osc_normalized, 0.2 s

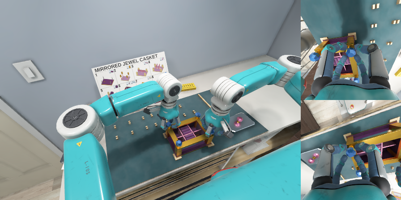R 326 -114 113, 0 0 -100, 90 45 0, 29, tips 0 -22 123, 22 0 123, 0 21 123, -22 0 123. L 427 33 112, -1 0 -100, 82 57 0, 30, tips 0 22 123, 22 0 123, 0 -22 123, -21 0 123. Base. Camera 93 191 611, 71 -19 -68, -33 -94 -9

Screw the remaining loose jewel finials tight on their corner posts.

[0.005, 0.000, 0.005, 0.001, 0.001, 0.348, 0.66, 0.000, 0.016, 0.000, -0.015, 0.000, 0.000, 0.000, -0.011, 0.003, 0.015, 0.000, 0.000, -0.002, -0.003, 0.003, 0.003, -0.002, 0.347, 0.64, 0.000, -0.016, 0.000, -0.019, 0.000, 0.000, 0.000, 0.015, 0.000, 0.019, 0.000, 0.000, 0.000, 0.000, 0.000]
